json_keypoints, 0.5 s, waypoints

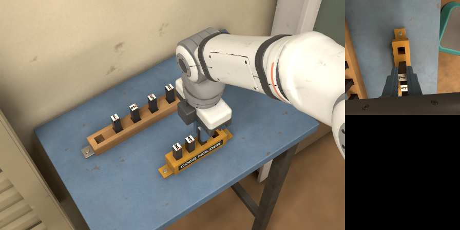R 560 143 76, -1 0 -100, -95 -30 1, 13. Camera 116 293 854, 53 -11 -84, -26 -96 -4
{"arm": {"points": [560.9, 143.0, 196.4, 575.5, 147.7, 76.3, 543.9, 137.7, 76.6]}}

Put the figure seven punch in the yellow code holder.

{"arm": {"points": [560.9, 143.0, 184.6, 569.3, 145.8, 64.6, 550.1, 139.7, 64.7]}}
